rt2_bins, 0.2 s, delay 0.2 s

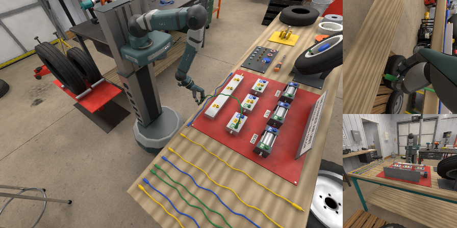R 442 80 759, 47 -40 -79, 54 84 -11, 4, tips 14 36 124, 24 57 125, 7 52 125. Base. Camera 811 -578 1570, -45 44 -78, 77 63 -8

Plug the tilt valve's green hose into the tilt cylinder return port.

0 126 128 167 124 144 128 255 129 131 126 128 127 127 128 126 127 128 128 128
